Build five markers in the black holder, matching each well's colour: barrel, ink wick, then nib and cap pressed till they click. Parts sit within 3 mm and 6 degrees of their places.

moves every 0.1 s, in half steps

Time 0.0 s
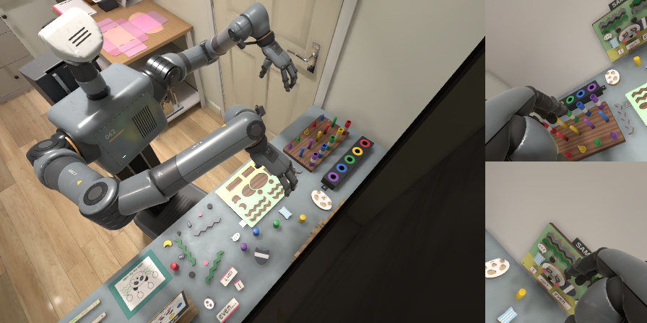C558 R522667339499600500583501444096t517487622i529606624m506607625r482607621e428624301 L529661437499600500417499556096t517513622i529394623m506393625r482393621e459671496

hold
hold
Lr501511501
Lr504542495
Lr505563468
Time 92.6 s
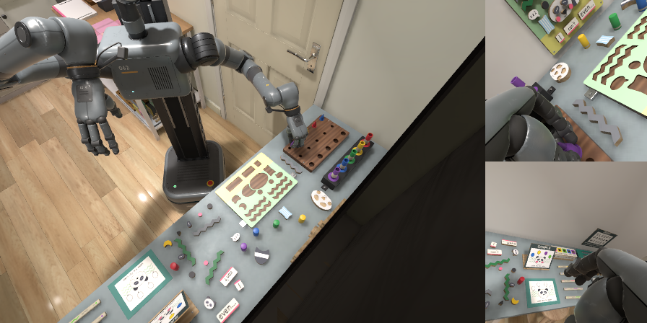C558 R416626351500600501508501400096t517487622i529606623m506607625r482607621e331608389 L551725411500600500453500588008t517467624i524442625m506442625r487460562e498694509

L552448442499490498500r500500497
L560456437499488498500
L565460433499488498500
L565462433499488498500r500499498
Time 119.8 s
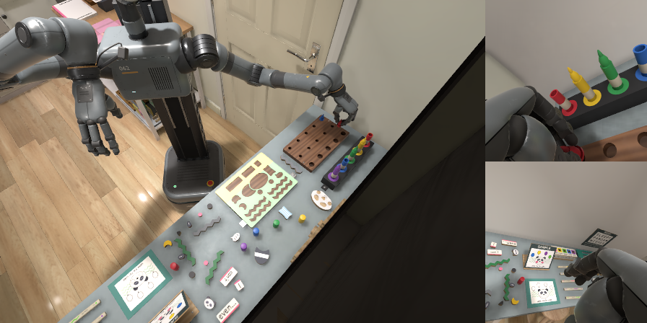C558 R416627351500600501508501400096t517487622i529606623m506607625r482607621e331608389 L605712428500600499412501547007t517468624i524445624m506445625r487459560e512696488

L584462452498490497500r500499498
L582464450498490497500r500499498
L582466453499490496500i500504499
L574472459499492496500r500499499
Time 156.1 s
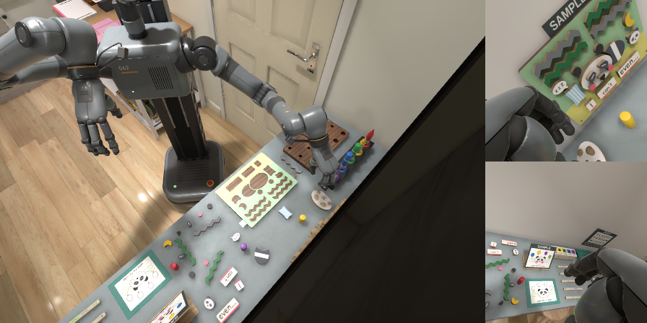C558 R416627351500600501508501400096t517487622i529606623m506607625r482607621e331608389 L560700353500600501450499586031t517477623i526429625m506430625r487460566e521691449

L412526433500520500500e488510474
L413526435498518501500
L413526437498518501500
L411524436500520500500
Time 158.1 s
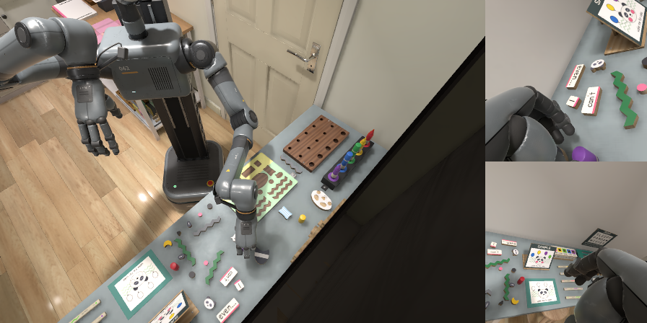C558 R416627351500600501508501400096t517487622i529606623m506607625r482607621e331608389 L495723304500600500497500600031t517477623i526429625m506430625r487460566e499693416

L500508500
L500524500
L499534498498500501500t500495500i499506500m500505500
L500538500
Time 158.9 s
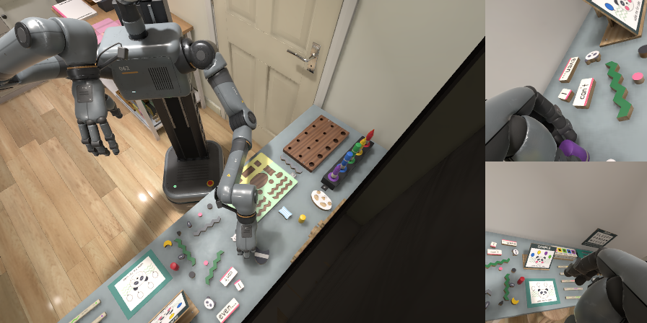C558 R416627351500600501508501400096t517487622i529606623m506607625r482607621e331608389 L495732304500600500497500600017t517472624i525439625m506439625r487460566e498695417

Li500503499m500501499
Lt501493498i500503498m500502498r500500498
Lt501492498r500500497
Lr500500497
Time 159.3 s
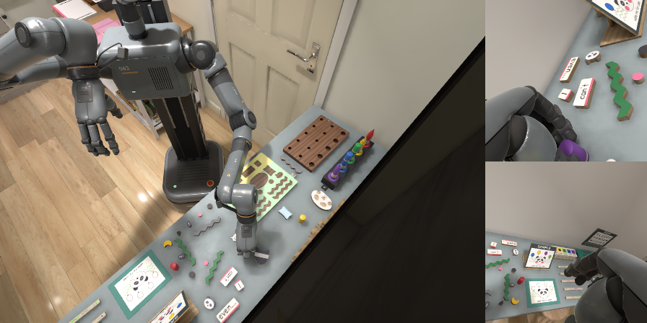C558 R416627351500600501508501400096t517487622i529606623m506607625r482607621e331608389 L495732304500600500497500600016t517471624i525439625m506439624r487460564e498695417

Lr500500497
L498490501
L501474502i500504499r500499498
L513454511
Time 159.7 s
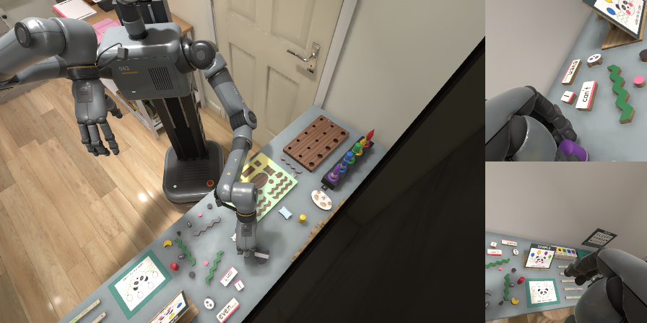C558 R416627351500600501508501400096t517487622i529606623m506607625r482607621e331608389 L495728304500600499497501600016t517471624i525439625m506439624r487459561e498695417

L533438525
L554438540500492500500r500499498
L568454549500482500500
L576468556500478500500
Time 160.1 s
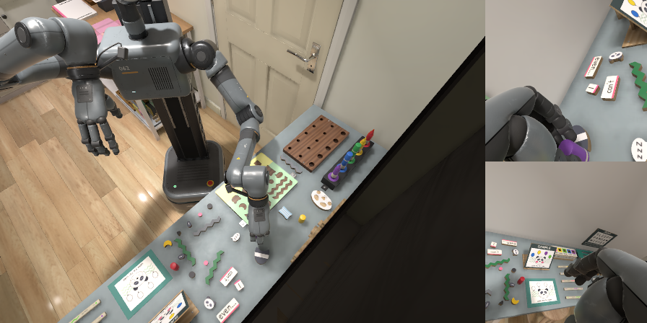C558 R416627351500600501508501400096t517487622i529606623m506607625r482607621e331608389 L508717313500600499489501599015t517471624i525439625m506439624r487458559e505694422

L578472560501480502500
L581472560503482500500
L581472560502482499500
L581472560500482500500
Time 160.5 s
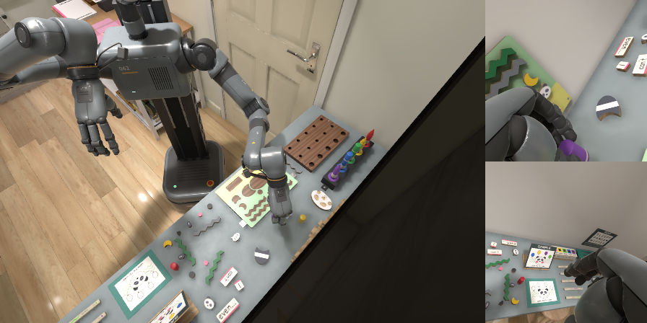C558 R416627351500600501508501400096t517487622i529606623m506607625r482607621e331608389 L525711326500600499475501597015t517471624i525439625m506439624r487458559e512694432

L582472562500482500500
L583470560502482499500
L583470560502482499500
L581472560500482500500
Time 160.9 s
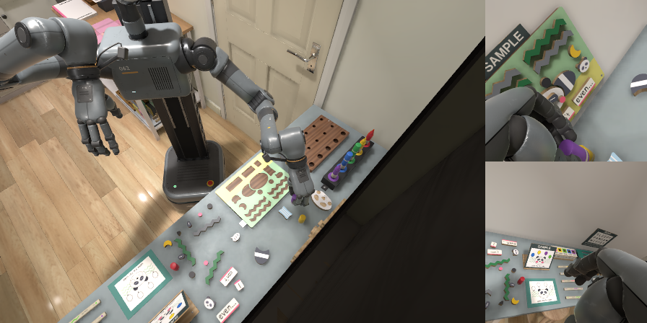C558 R416627351500600501508501400096t517487622i529606623m506607625r482607621e331608389 L544704340500600499462501592015t517471624i525439625m506439624r487458559e517693441

L581474560500482500500
L582472562502482499500
L583472560502482499500
L582472559500482500500
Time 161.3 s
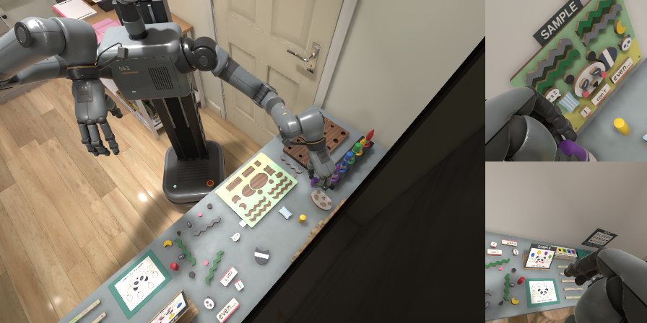C558 R416627351500600501508501400096t517487622i529606623m506607625r482607621e331608389 L562699353500600499449500586015t517471624i525439625m506439624r487458559e521690448

L581472560500482500500
L582470562500482500500
L583470560502482499500
L574476555502484499500e517476520
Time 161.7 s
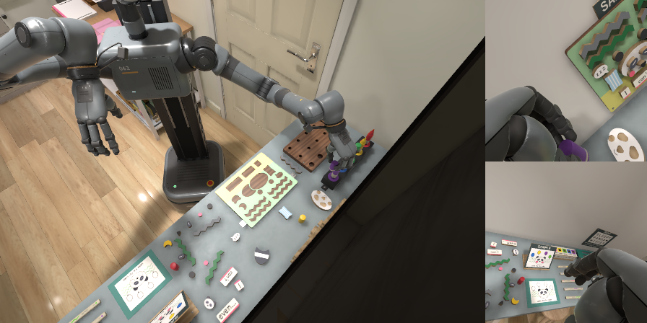C558 R416627351500600501508501400096t517487622i529606623m506607625r482607621e331608389 L580692366500600500438500579015t517471624i525439625m506439624r487458559e524687452

L560486545500486500500
L542500531499490498500
L525518517
L509524506502498499500
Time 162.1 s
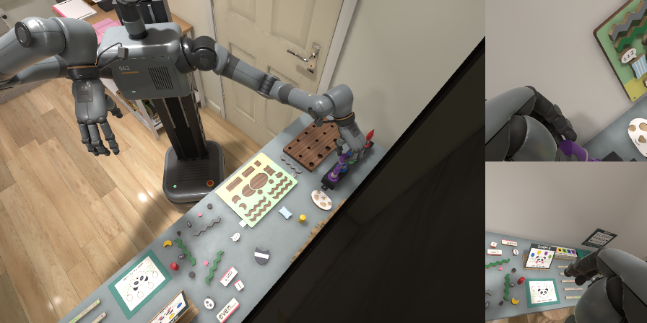C558 R416627351500600501508501400096t517487622i529606623m506607625r482607621e331608389 L588694372500600499434501575015t517471624i525439625m506439624r487458559e526685456

hold
L500502500
hold
hold
L499510498501500502500t501487496i499507498m500505498r500500501
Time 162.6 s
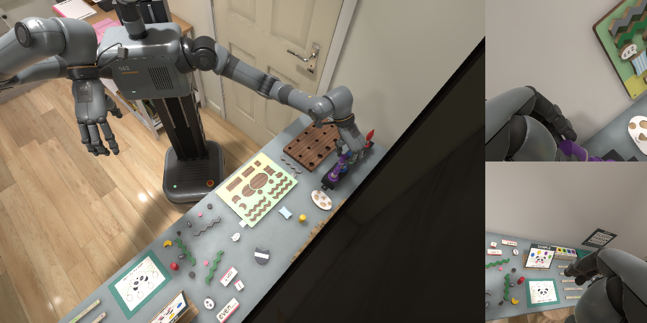C558 R416627351500600501508501400096t517487622i529606623m506607625r482607621e331608389 L588695372500600500434500575015t517471624i525439625m506439624r487458559e525685456

L499522496502500503500t502477492i499512496m500510496
L500534497t503471488i499516494m500514494r500500499
L502538499r500499498
L500536500r500499497
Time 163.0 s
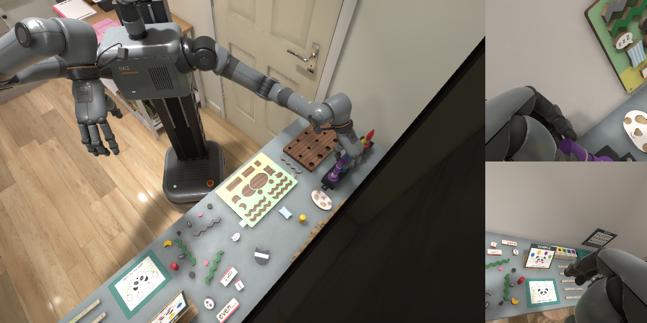C558 R416627351500600501508501400096t517487622i529606623m506607625r482607621e331608389 L588702371499600501434499575013t516469623i525439625m506439625r487458558e524687456

L500532500m500514493
L500534500
L500538500
L500544503
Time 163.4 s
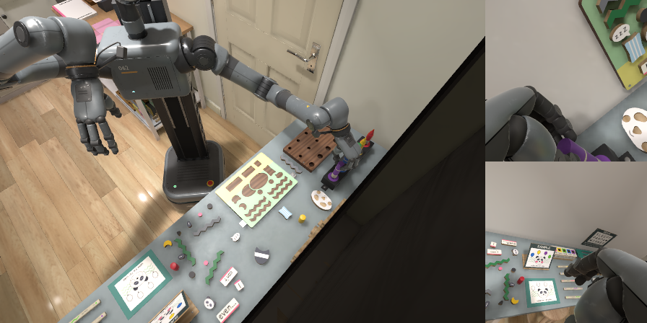C558 R415626351500600501508501400096t517487622i529606623m506607625r482607621e331608389 L588706371500600499434501575013t516469623i525440624m506439624r486457557e523689456

L501554502502500503500
L503554500
L504548499
L504528502
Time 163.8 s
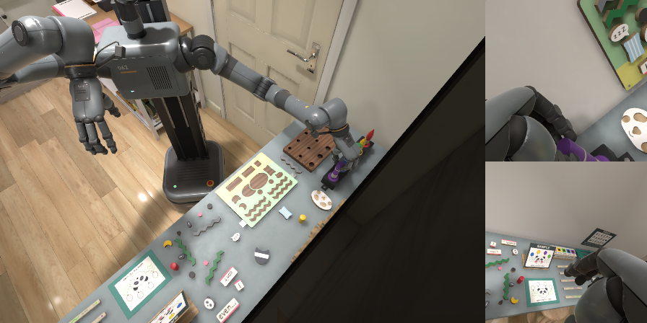C558 R415626352500600501508501400096t517487622i529606623m506607625r482607621e331608389 L588707371501600499434501575013t516469622i525440624m506439623r486457557e522690457

L504508502
L503490500
L500478500
L498476501
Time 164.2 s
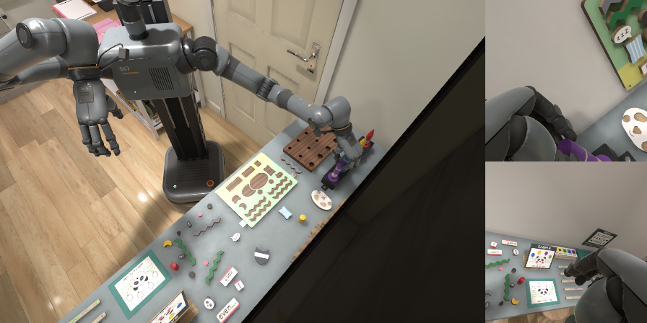C558 R417627350500600501508501400096t517487622i529606623m506607625r482607621e331608389 L588704371499600501434499575013t516469623i525440624m506439624r486457557e523688456

hold
hold
hold
hold
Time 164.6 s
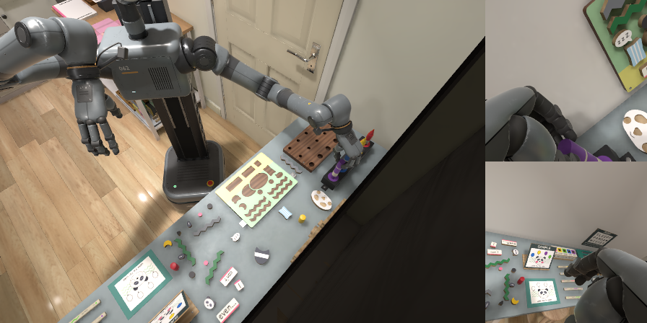C558 R416627351500600501508501400096t517487622i529606623m506607625r482607621e331608389 L588703371499600501434499575013t516469623i525440624m506439624r486457557e524688456

hold
hold
L498508501
L500516500t503478493i499512496m500510496
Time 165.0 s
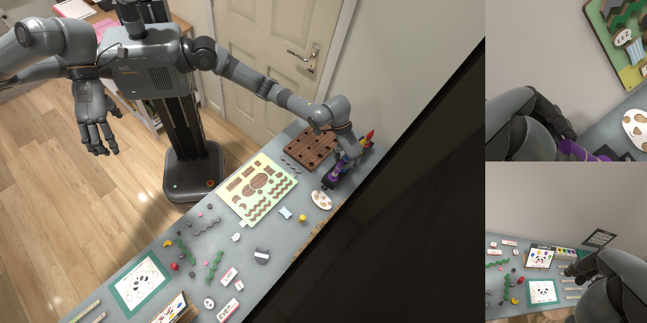C558 R416626351500600501508501400096t517487622i529606623m506607625r482607621e331608389 L588704371499600501434499575013t516469623i525440624m506439624r486457557e524688456

L500516500t501493498i500504499m500504499
L500510500t500501500i500499500m500499500
Lt500501500i500499500
Lt500501500i500498500m500498500
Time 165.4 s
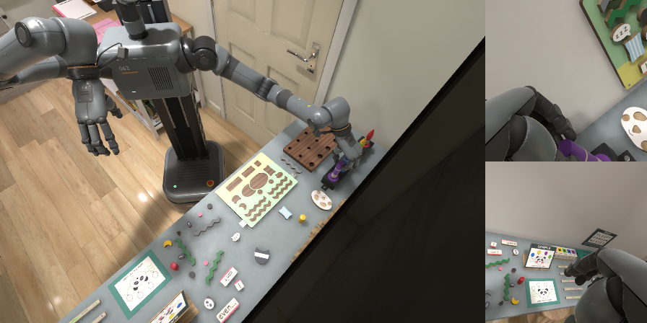C558 R416627351500600501508501400096t517487622i529606623m506607625r482607621e331608389 L588706371499600501434499575017t516472623i525438625m506438624r486457557e523689456

Lt500501500i500498500m500498500
Lt500505500i501493500m500494500r500501501
Lt500506500i501491500m500492500r500501505
Lt500504500i501494500m500494500r500502506
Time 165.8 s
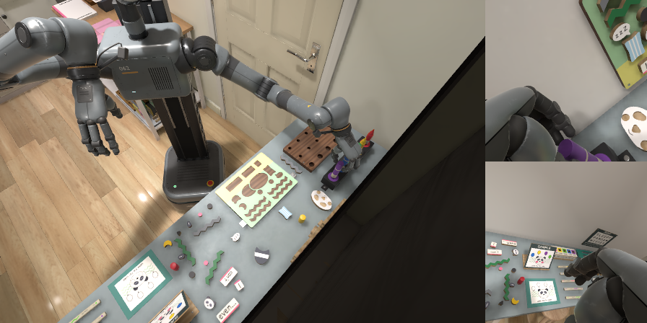C558 R416627351500600501508501400096t517487622i529606623m506607625r482607621e331608389 L588706371499600501434499575029t516477623i526430625m506431624r487458560e523689456

L498492501m500498500r500502506
L498474501r500501505
L498450497t501500501
L489426488500502500500r500500502
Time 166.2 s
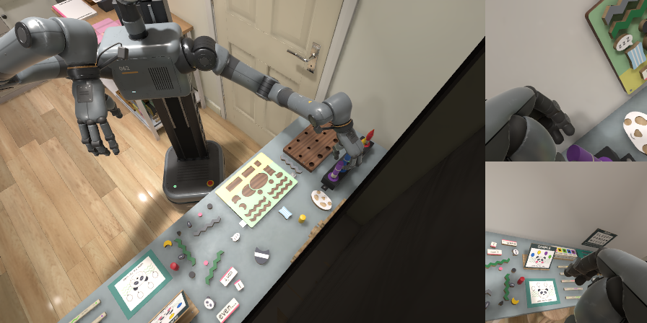C558 R416627351500600501508501400096t517487622i529606623m506607625r482607621e331608389 L588699371499600501434499575031t517477624i526430625m506430624r487460566e524687455

L473416473499510498500
L456428453496520495500
L443444438495528494500
L434452429495532494500
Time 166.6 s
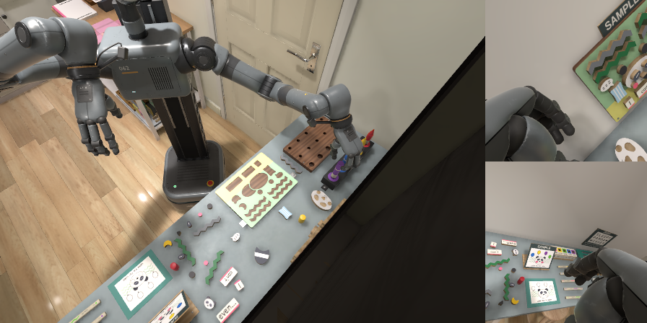C558 R416627351500600501508501400096t517487622i529606623m506607625r482607621e331608389 L578684360502600498447503585031t517477624i526430625m506430624r487460566e526682449

L432452426495532494500
L432450426494532495500
L432448426494532495500
L433450425494532495500
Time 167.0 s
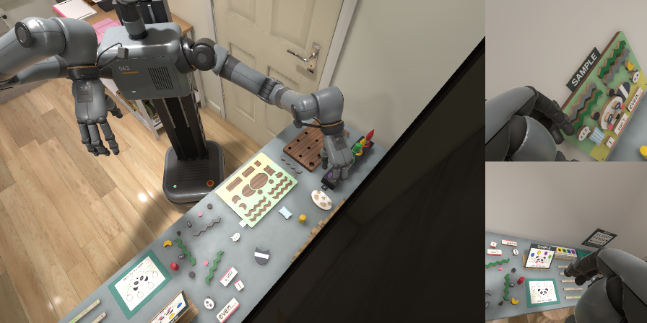C558 R416627351500600501508501400096t517487622i529606623m506607625r482607621e331608389 L563673343506600493469508595031t517477624i526430625m506430624r487460566e526677440

L435460428494530495500
L439480433494528495500
L452516448495522496500
L474564472498512497500
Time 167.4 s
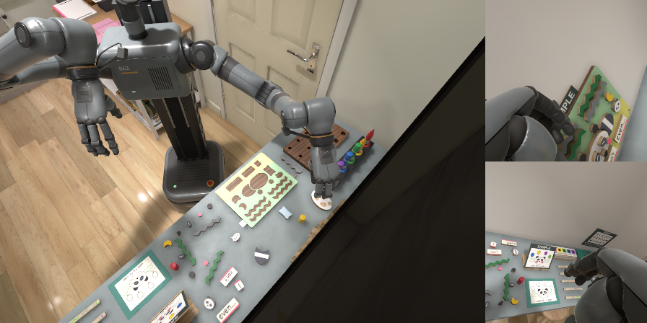C558 R416627351500600501508501400096t517487622i529606623m506607625r482607621e331608389 L551672330508599489487512598031t517477624i526429625m506430624r487460566e524674431

L494600492
L503616500
L504614502498500501500
L500614500
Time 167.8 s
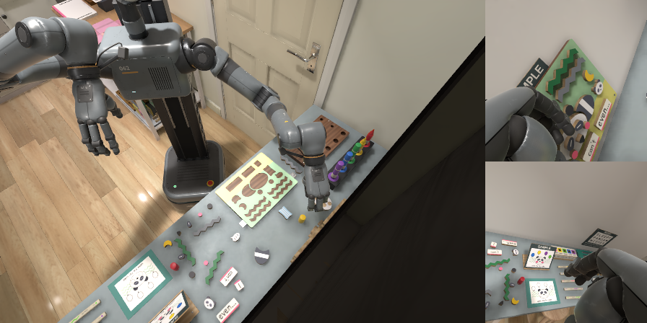C558 R416627351500600501508501400096t517487622i529606623m506607625r482607621e331608389 L551697330508599488488513598031t517477624i526429625m506430624r487460566e521685437

L500612500
L500612500
L500600500
L500576500
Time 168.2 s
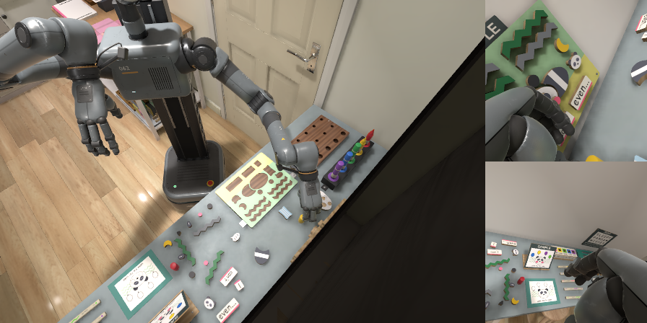C558 R416627351500600501508501400096t517487622i529606623m506607625r482607621e331608389 L551717330508599488488513598031t517477624i526429625m506430624r487460566e517693441

L500546500
L500518500
hold
hold
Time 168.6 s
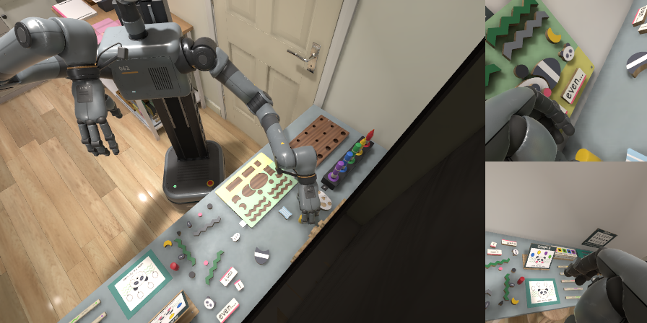C558 R416627351500600501508501400096t517487622i529606623m506607625r482607621e331608389 L551723330508599488488513598031t517477624i526430625m506430624r487460566e516694441

L498516501
L497534500t500496500i500503500m500502501
L497542500t500494500i499505500m500504501
L500536500t500494500i499505500m500505500
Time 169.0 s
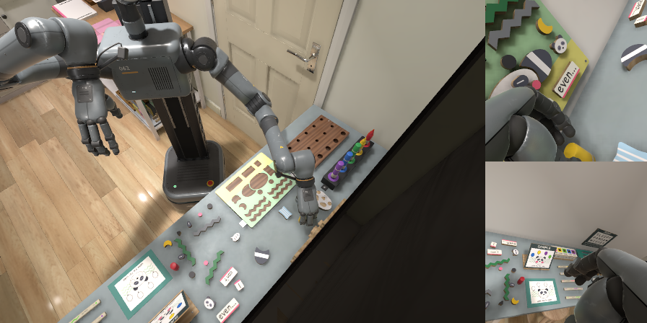C558 R416627351500600501508501400096t517487622i529606623m506607625r482607621e331608389 L551729330508599488488513598025t517474624i525432625m506432625r487460566e514696442

L500524500t500494500i499506500m500506500
Lt500495500i499506500m500506500
Lt500499500i499506500m500501500
Lt500497499i500502499m500502499
